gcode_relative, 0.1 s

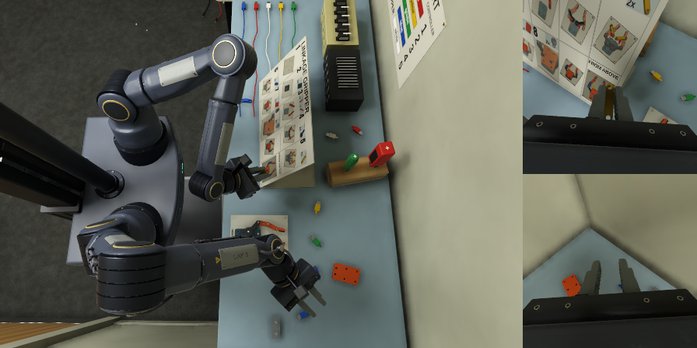R 557 -352 1036, 56 -57 -60, -72 -69 -1, 27. L 435 20 969, 64 35 -69, 47 -88 -1, 12. Base. Camera 431 -277 1917, 0 30 -96, 100 -3 -1

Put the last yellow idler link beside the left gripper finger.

T2 G91 G1 X0.5 Y-19.6 Z-12.2 A-0.1 B0.0 C1.9 S0.3
